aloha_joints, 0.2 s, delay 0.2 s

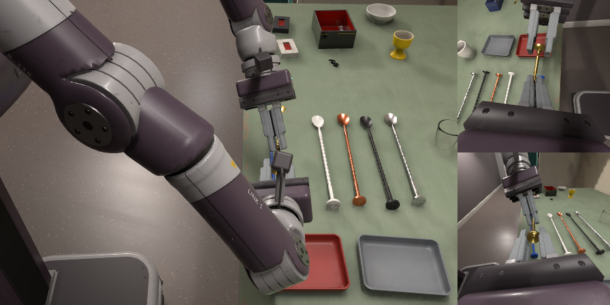R joints 24 73 49 22 -110 -86 -156, 516 -160 126, 16 95 -27, 98 -11 18, 24. L joints -15 56 38 58 89 40 15, 526 -88 113, 16 -71 -69, -95 8 -30, 6. Torso joints 878. Camera 405 -674 665, 4 72 -70, 100 -6 0
[-0.269, 0.983, 0.670, 1.007, 1.554, 0.696, 0.254, 0.07, 0.412, 1.268, 0.858, 0.384, -1.924, -1.494, -2.725, 0.25, 0.878]

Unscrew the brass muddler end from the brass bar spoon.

[-0.270, 0.984, 0.669, 1.008, 1.549, 0.695, 0.257, 0.00, 0.413, 1.263, 0.864, 0.387, -1.918, -1.488, -2.727, 0.38, 0.878]
